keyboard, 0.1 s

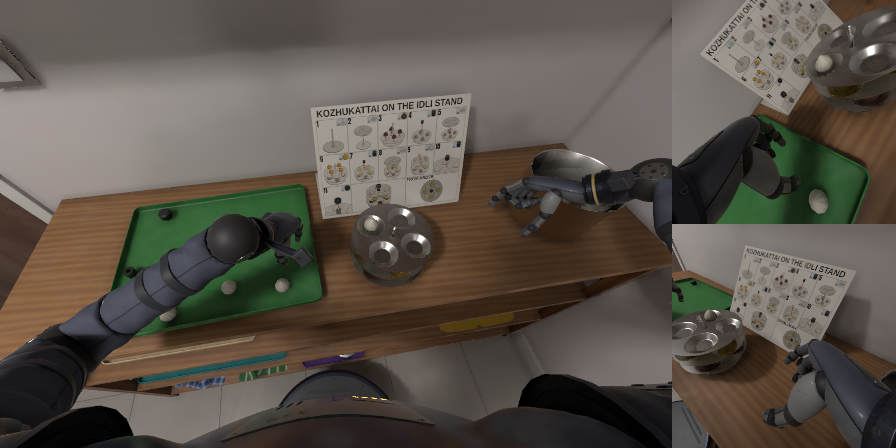R 393 489 365, -45 87 -22, -44 0 90, 52, tips 15 1 124, 15 92 126, 6 44 74, -9 40 66, -21 39 60. L -101 533 304, 0 100 0, -34 0 -94, 32, tips 15 -15 124, 15 -79 125, 6 -44 74, -10 -40 66, -22 -38 59. Base. Head -3 55. Camera 642, 0 82 57, 100 0 0

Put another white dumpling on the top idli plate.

L> a20 f6 s6 x1
